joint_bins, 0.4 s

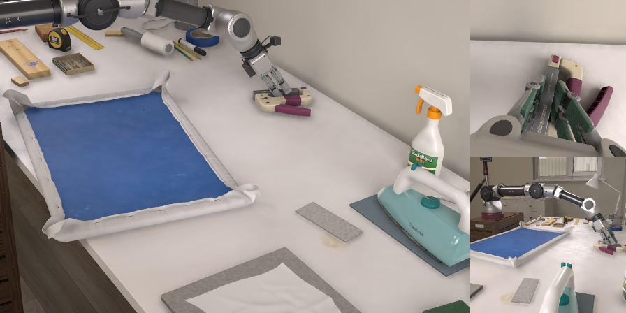R joints 8 82 29 -12 35 -160, 1177 -308 30, 55 -20 -81, -35 -94 0, 22. Camera -109 -1913 998, 50 70 -51, 83 -56 4

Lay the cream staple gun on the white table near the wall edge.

128 128 128 128 128 128 84
